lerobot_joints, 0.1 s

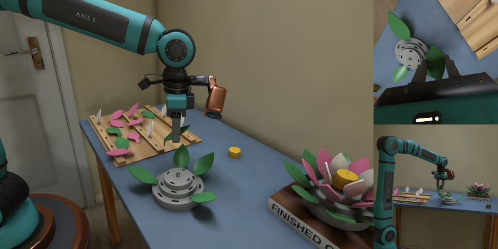R joints 38 -1 109 0 72 -3, 516 -348 124, 0 1 -100, 57 82 1, 42. Camera 204 -792 406, 56 71 -42, 79 -61 2
{"j1.pos": 37.5, "j2.pos": -0.9, "j3.pos": 108.8, "j4.pos": 0.4, "j5.pos": 72.4, "j6.pos": -2.6, "grip.pos": 38}

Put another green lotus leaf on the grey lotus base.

{"j1.pos": 42.7, "j2.pos": 5.0, "j3.pos": 103.3, "j4.pos": -0.1, "j5.pos": 71.6, "j6.pos": -3.1, "grip.pos": 36}
